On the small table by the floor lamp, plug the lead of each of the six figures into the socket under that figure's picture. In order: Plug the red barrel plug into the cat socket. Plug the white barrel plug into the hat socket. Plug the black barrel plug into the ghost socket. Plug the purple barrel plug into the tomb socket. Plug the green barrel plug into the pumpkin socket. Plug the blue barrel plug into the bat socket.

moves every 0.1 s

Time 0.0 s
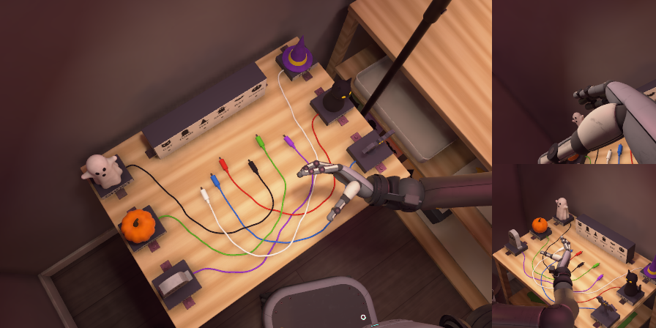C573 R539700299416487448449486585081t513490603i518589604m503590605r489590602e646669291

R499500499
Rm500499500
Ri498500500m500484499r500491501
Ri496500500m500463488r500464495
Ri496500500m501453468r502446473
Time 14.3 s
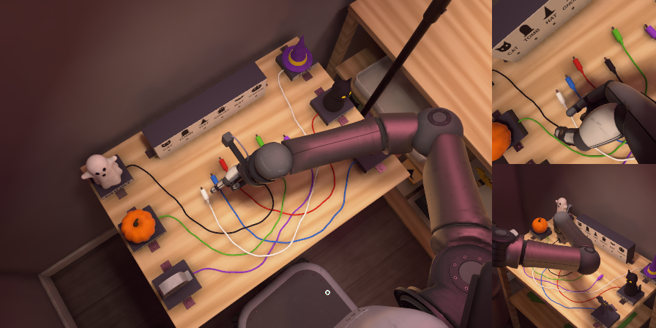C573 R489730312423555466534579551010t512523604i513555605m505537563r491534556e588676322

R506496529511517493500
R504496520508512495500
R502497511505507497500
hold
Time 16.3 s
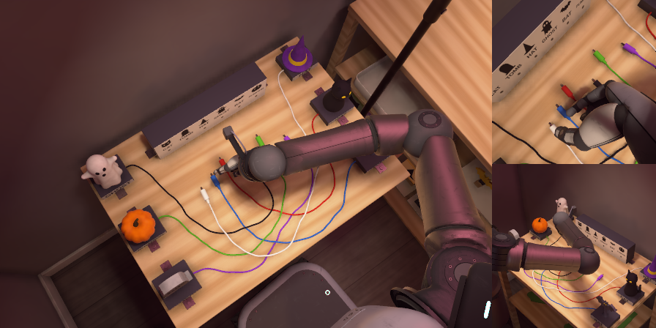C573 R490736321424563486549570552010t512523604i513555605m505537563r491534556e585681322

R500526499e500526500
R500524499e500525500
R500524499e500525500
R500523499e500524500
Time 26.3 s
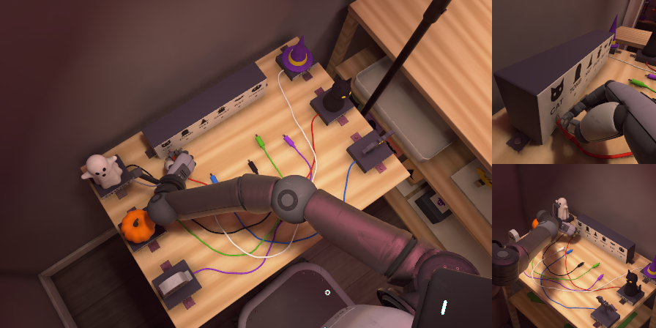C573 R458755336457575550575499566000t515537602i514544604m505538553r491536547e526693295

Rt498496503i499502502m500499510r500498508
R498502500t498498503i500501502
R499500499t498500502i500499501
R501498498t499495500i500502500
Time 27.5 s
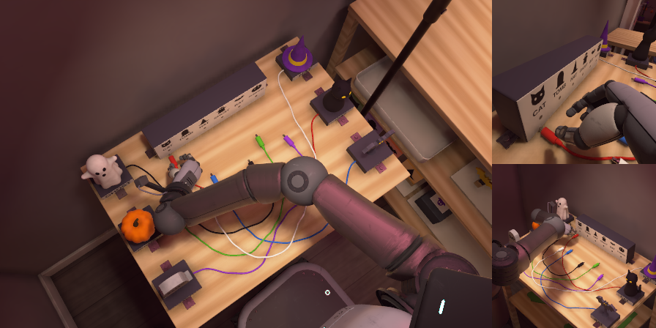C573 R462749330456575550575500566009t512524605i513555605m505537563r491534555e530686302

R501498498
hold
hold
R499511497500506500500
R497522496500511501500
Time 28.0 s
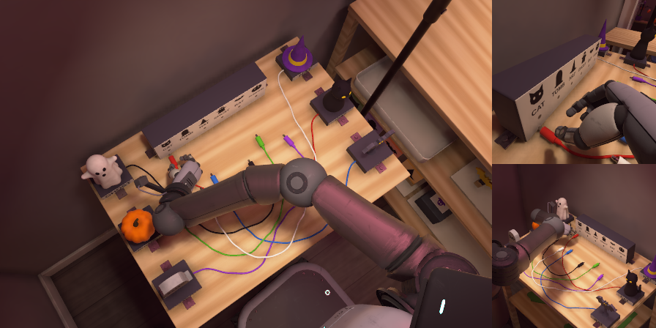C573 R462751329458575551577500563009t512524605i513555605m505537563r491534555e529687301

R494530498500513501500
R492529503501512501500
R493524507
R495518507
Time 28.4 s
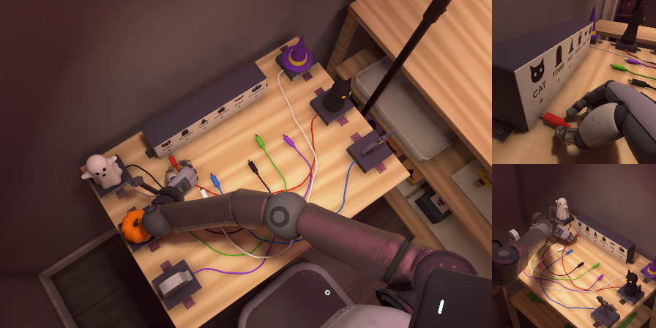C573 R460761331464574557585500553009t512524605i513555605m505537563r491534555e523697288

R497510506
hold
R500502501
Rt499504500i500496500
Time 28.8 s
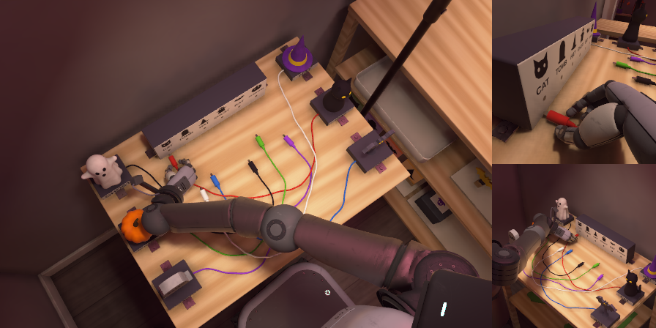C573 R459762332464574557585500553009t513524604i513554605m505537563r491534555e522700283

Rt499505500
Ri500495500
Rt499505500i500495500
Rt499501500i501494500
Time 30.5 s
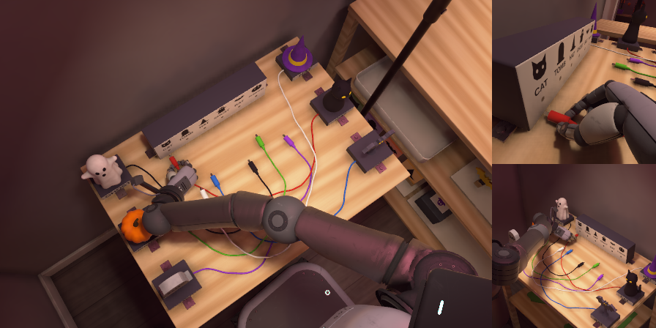C573 R460760331464575556584500554002t514529604i513549605m505537554r491535549e523697288

R509482495t501516494m500501498
R505491497500499500500r500501499
R501497498t501510497i501490497
Rt501507498i499492497
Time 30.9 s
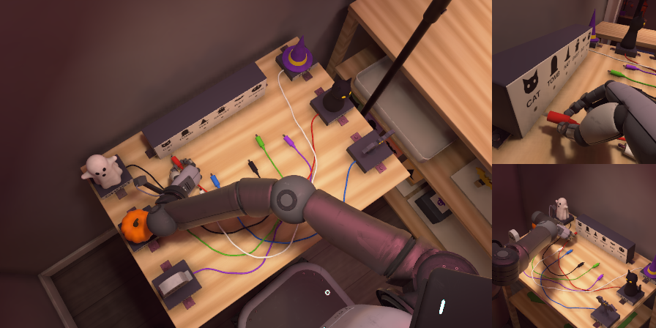C573 R463756330463575555583500556002t513529604i515550606m505538553r491536547e526693295

hold
R500500501m500499501
R498500505501501500500
R496500508
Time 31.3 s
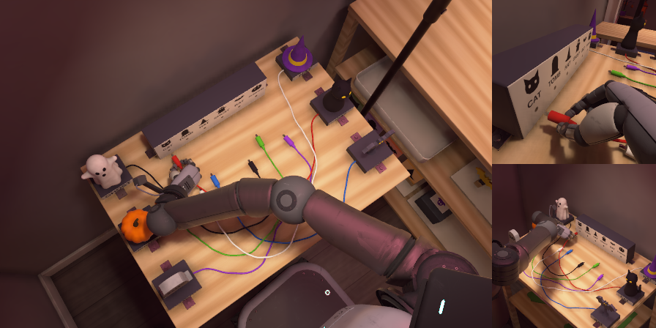C573 R462756330463575555583500556003t513529604i513550605m506538553r491536547e526693294

R495499508
R495499506
R497499503
R497499501
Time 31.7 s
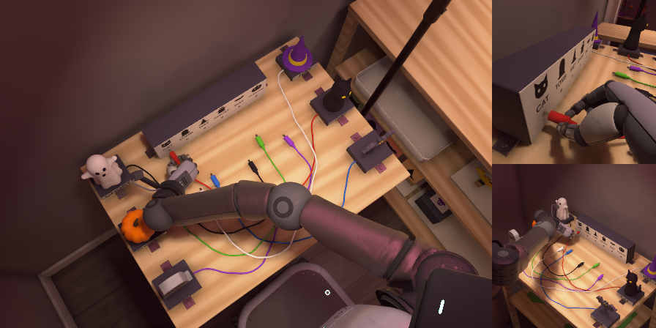C573 R461756333464575556584500555003t513529604i513550605m506537553r491536547e524694292

R497499501
R496499501
Rt502509497i501491497
Rt502511497i502489497
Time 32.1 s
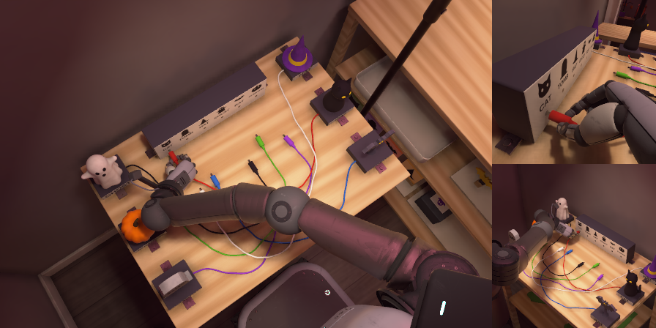C573 R460756333464575556584500555003t513529604i513551605m506537553r491536547e523695290

Rt502513496i502487496m500501499
Rt503514495i503485494
Rt503515494i503483493
Rt503516494
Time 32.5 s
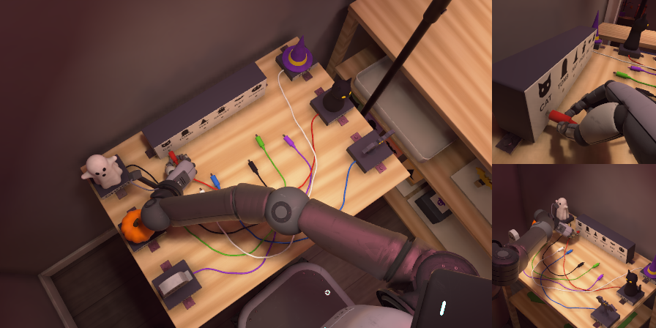C573 R460756333464575556584500555002t514529604i513550605m506538553r491536547e523695290

R499500502t502516494
R499500503
R499500504
R498500504
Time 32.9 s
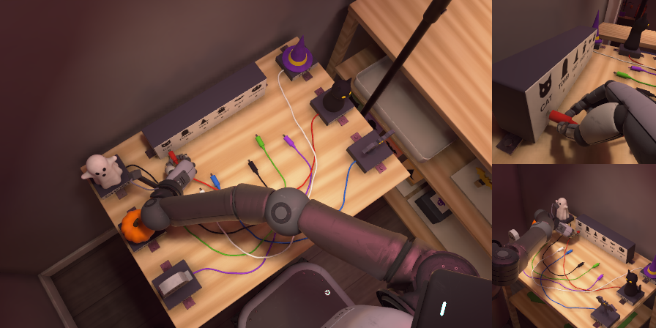C573 R460756333464575556584500555002t513529604i513550605m506538553r491536547e523695290

R497500504
R497500504
hold
hold
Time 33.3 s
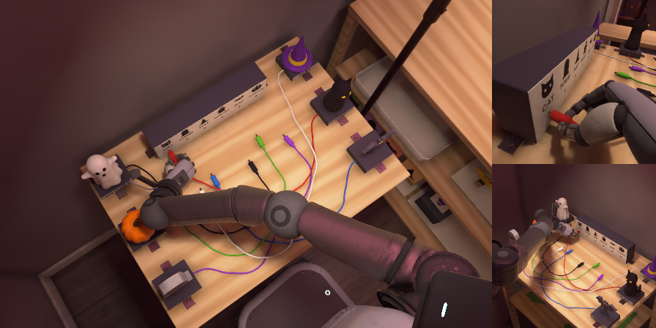C573 R459756334464575556584500555002t513530604i513550605m506538553r491536547e523696288

hold
R498500505500497501500t504519493i504480492
R498500506500494501500t505524489i505476488
R497500507501492501500i505475488
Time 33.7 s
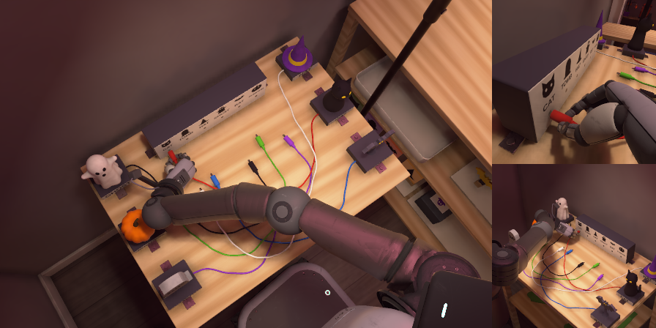C573 R459756334461575554581500558002t513530604i513550605m506538553r491536547e524695290

R496500508501491500500t505524489
R495500508501492500500
R494500508500494500500
R494500508500496500500
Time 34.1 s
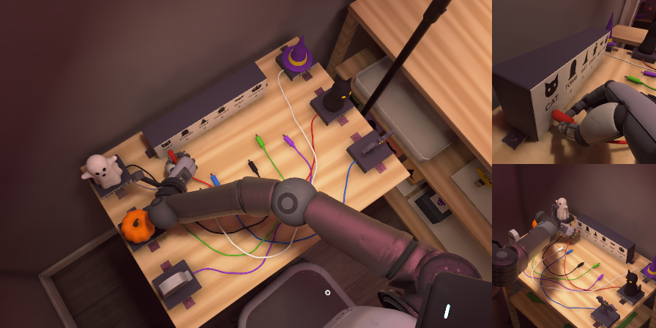C573 R459756334458575551577500564002t513530604i513550605m506538553r491536547e526693294

Rt503525489
hold
hold
hold
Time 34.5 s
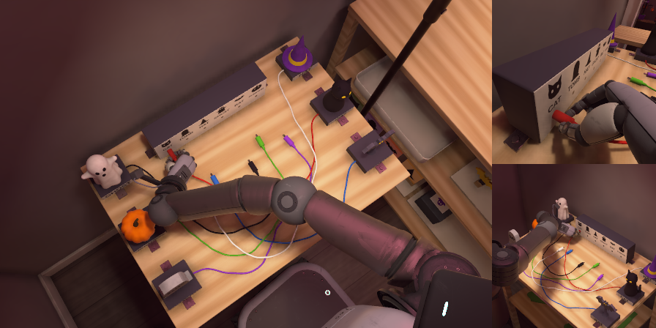C573 R458756336457575550576500565001t511531604i513551605m506538553r491536547e526693295

hold
R500501499t505522490i505475488
R504500496t503516494i503481493
R505500495t501506498i501493498
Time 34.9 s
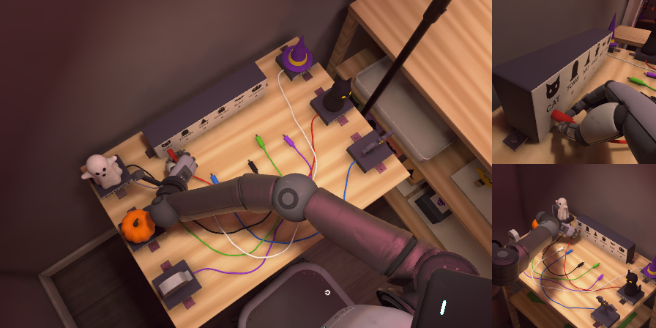C573 R459756335457575551576500565002t513530604i513551606m506538553r491536547e526692296

R504499496t499500500i500501500
R504498495t498498500i500502500
R503496495t498498500i500503500
R504494495t499497500i500503500
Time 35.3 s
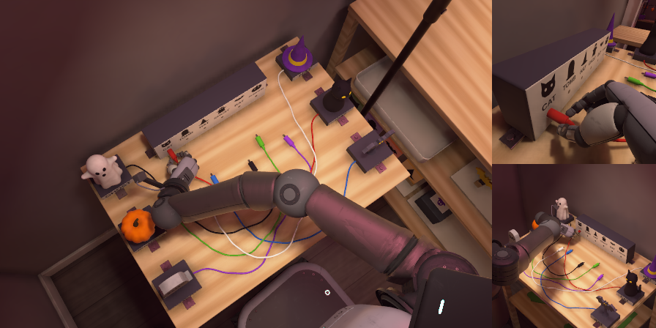C573 R460756334456575550576500566006t511527604i513554606m506538553r491536547e527691297

R505491495
R508486491t500497500m500500503r500499503e508491512
R510482488t501498500m500498506r500499504
R508485490i500499500m500497505r500500505
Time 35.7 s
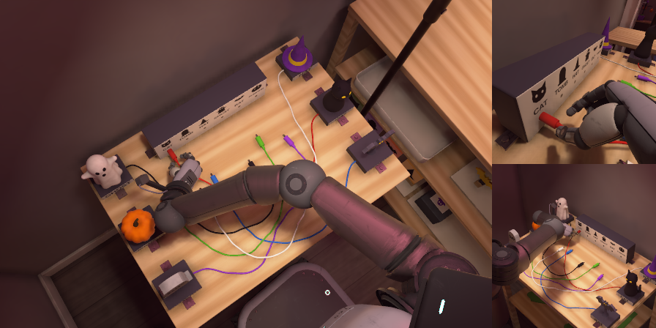C573 R463751331456575550575500566009t512524604i513556606m506537556r491535550e530688301

R505491494t501499500m500499505r500499505
Rm500500504r500499504
Rr500499503
hold
R502499498m500500502
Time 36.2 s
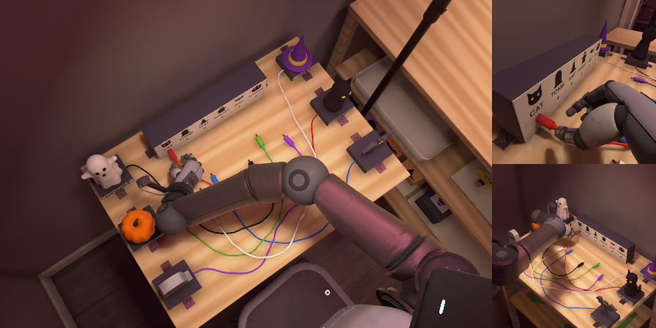C573 R463750330456575550576500566009t512524604i513555606m506536561r491534555e531687302

R509499487500503500500
R517499474499507500500
R525500461498510499500
R530501454498512499500e500499500
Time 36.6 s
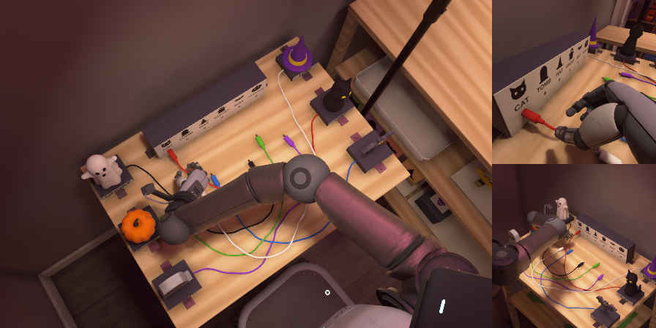C573 R468750323460575552580500561009t512524604i513555606m506536563r491534555e531687303

R533504451498513499500e495495496
R533506452498513499500e489490491
R529506459499511498500e488488489
R523506468499509498500e489490489
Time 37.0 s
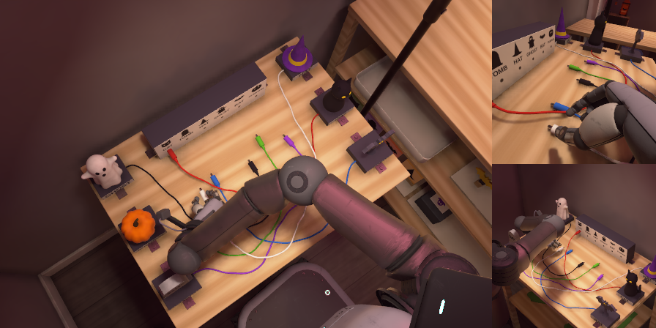C573 R480752307468577556587501548009t512524604i513555606m506536563r491534555e529684301

R514504481e492494492
Re496499496
hold
hold
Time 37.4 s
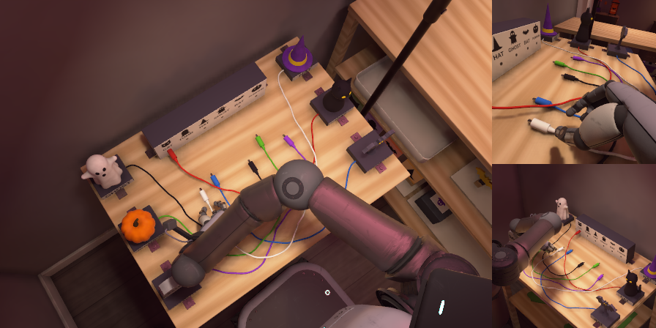C573 R483753303472577557590500544009t512524604i513555606m506536563r491534555e527682299

hold
R497511507501498501500e497498496
R494522515502495501500e495502493
R492527518502495501500
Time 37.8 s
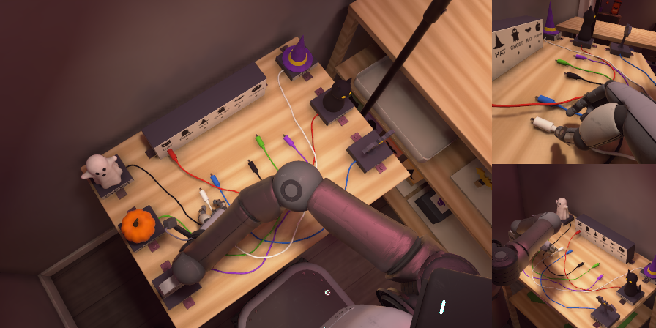C573 R482756305470577557589500546009t512524604i513555606m506536563r491534555e526683298

R492523516
R495514509
hold
R500502500
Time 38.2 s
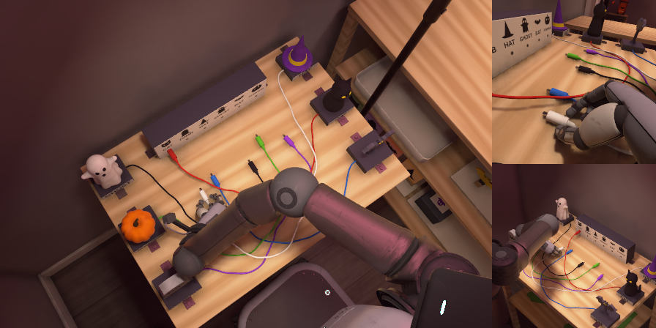C573 R480762309468576557588500548009t513524604i513555606m506536563r491534555e526686297

Rt499503500i500495500
R500502500500500500500t499504500i500494500
Rt499505500i500493500
R499502500t500505500i501492499
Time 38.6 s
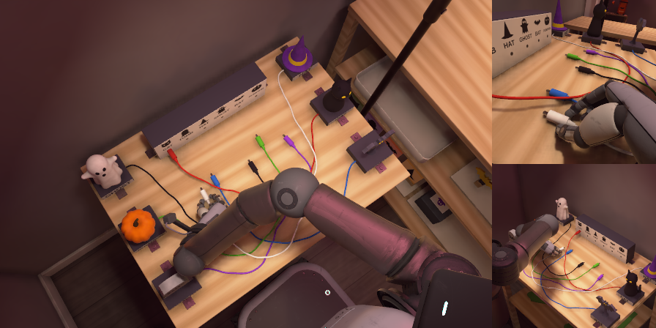C573 R480762309469576557588500548005t513527605i513552606m506536563r491534555e526686296

Rt500503500i501491499
Rt500504499i501492498
Rt500510496i502486494m500500498r500500498
Rt501517493i503481491m500500497
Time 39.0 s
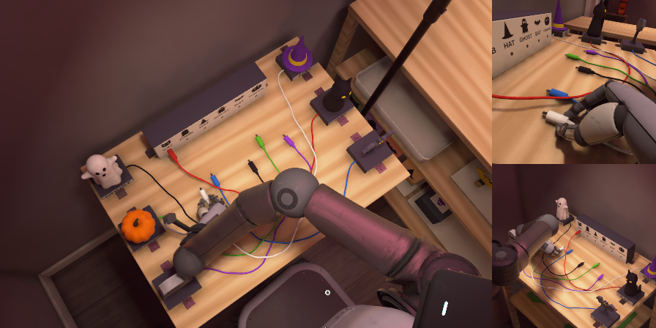C573 R480762309469576557588500548003t513527605i513549606m506536562r491534555e526686296

Rt501518493i503481492r500500498
Rt501517494i503482493m500500497r500500498
Rm500500497r500500498
Ri502481492r500500498
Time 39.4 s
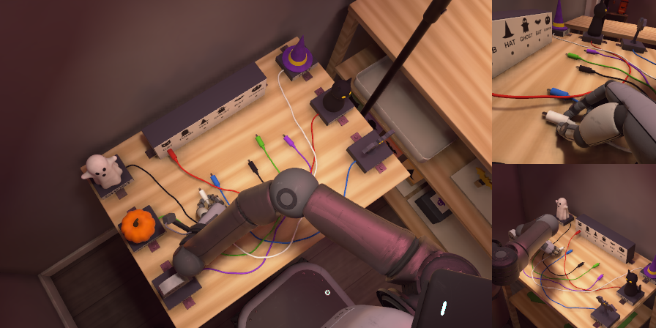C573 R480762309468576557587500548002t513528604i514549606m506536558r491534552e526686296

Ri503482492m500500497r500500498
hold
R500500499m500500497r500500498
R501489502
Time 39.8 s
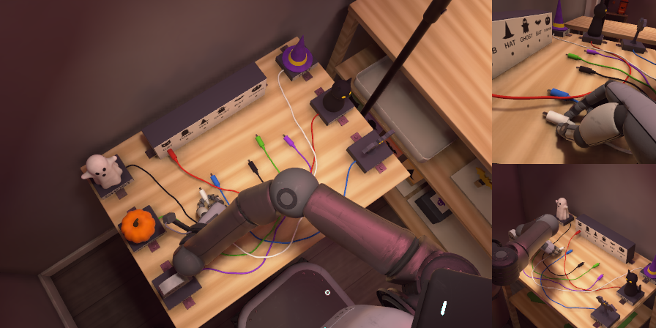C573 R480762309468576557587500548002t513528604i513548606m506536555r492534550e526686296

R503477508r500501498
R510468523500498500500t501514495i503485494m500501499r500501498
R517468537500497500500t501509498i502490497m500501499
R521478550500496500500t501508498i501492497r500501499
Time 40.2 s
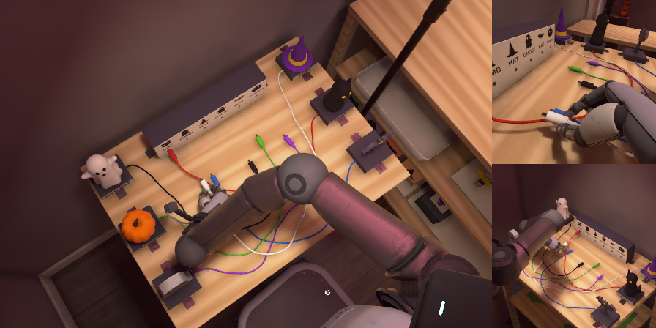C573 R482755314468576557587500550002t513528604i515549606m506537554r491535548e530678303

R521490557499496500500
R514504559499495500500
R506512558500496499500
R497514547500497499500
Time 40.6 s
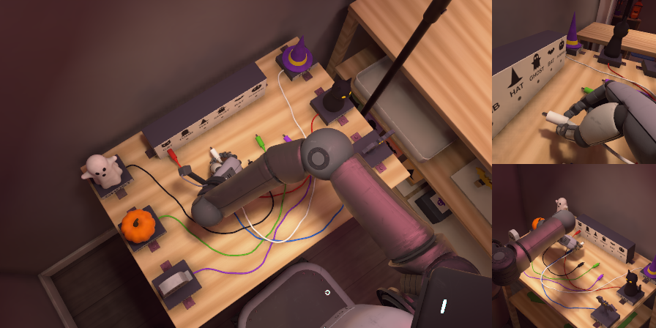C573 R488753336465576554584500555003t513527605i514549606m506537553r491536547e539674311

R492511534t502511497i501490497
R493506519t502512496i501488496
Rt503514495i502487495
Rt502508497i501492497m500501499
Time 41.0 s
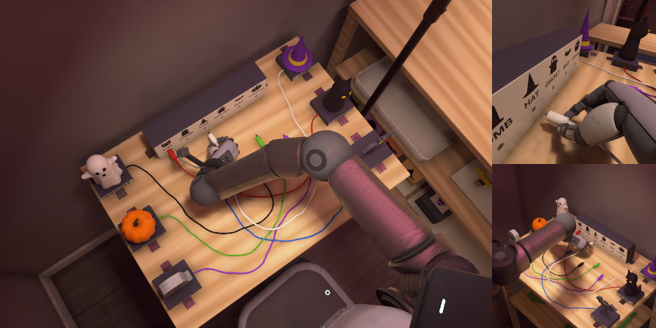C573 R485756345465577553583500556003t513528604i513549606m506537553r491536547e539677311

hold
hold
Rm500500501
hold
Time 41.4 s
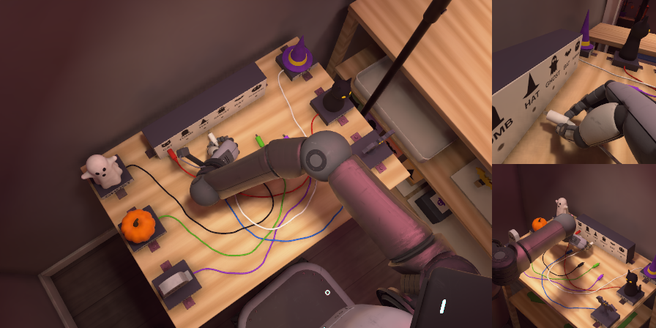C573 R485756345464577553583500556004t514527604i513549606m506538553r491536547e539677311

R499499499
R499498499
hold
hold
hold
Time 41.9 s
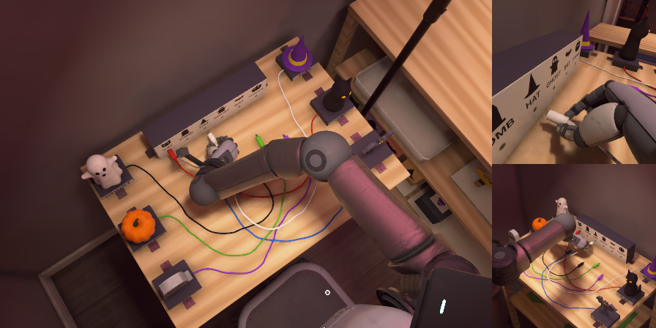C573 R485756345464577553583500556004t514527604i513549606m506538553r491536547e539677311

R497499502500499500500
R495500506
R494500508
R495500507
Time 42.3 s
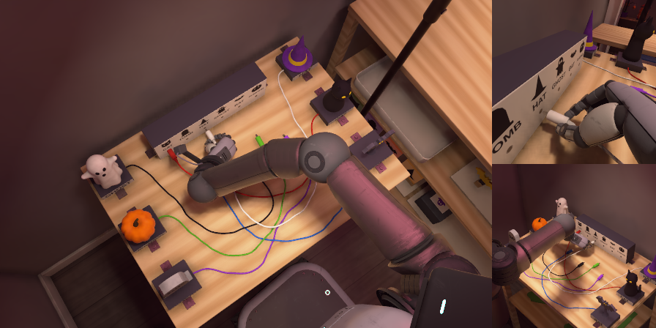C573 R484756348464577553583500556004t514527604i513549606m506538553r491536547e538678310

R496499505
R497499504t500509498
hold
R498499501
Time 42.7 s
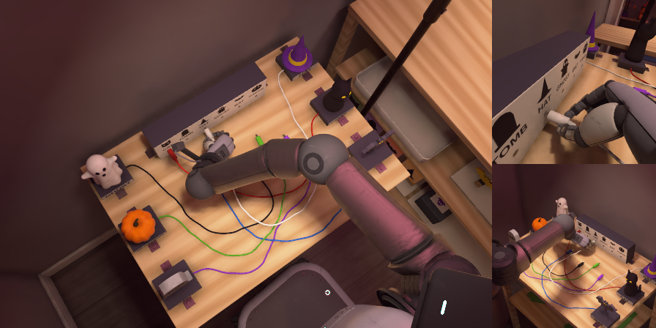C573 R483756349464577553583500556004t513527604i513549606m506538553r491536547e538679310

Rt502510497i502490497
Rt502512496i502488496m500500499
Rt502513495i502486495
Rt502516495i503483494
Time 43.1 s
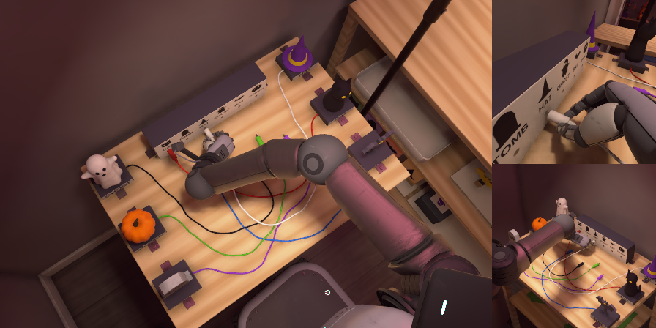C573 R483756349464577553583500556003t513528604i513549606m506538553r491536547e537679310

R499499501t502517494i503482493
R499499502
R498499503
R498499503
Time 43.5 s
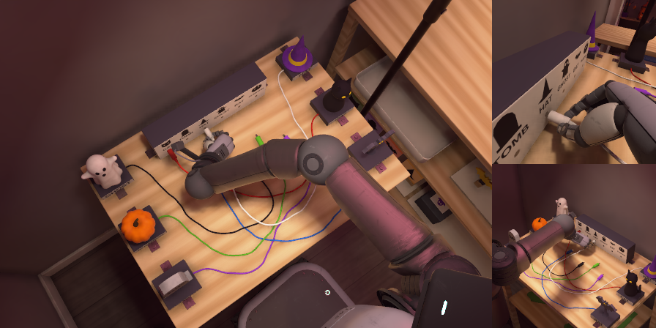C573 R482756349464577553583500556002t512529604i513549606m506538553r491536547e537679310

R497499503
R496500503
hold
hold
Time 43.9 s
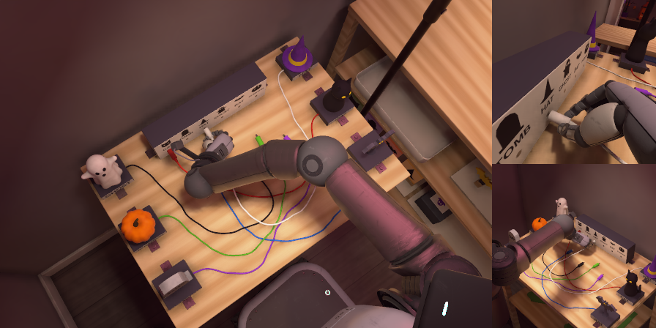C573 R482756349464577553583500556002t512529604i513549606m506538553r491536547e537679309

hold
R497499504500496501500t505519492i504479491
R496499505500493501500t505524489i505474487
R495499506501491500500t505525489i505473487
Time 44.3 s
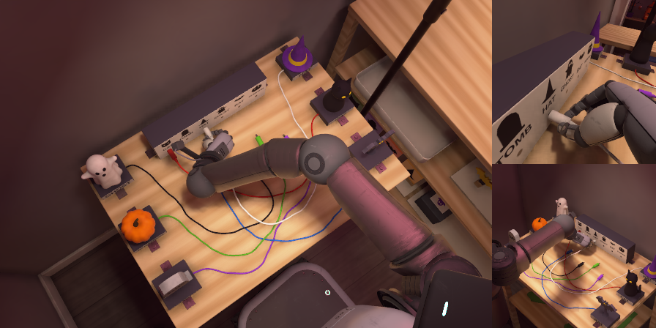C573 R482756350462577551580500560002t512529604i513549606m506538553r491536547e538679310

R494499506501491500500
R493499505500492500500
R493499505500493501500i506473486
R493499505
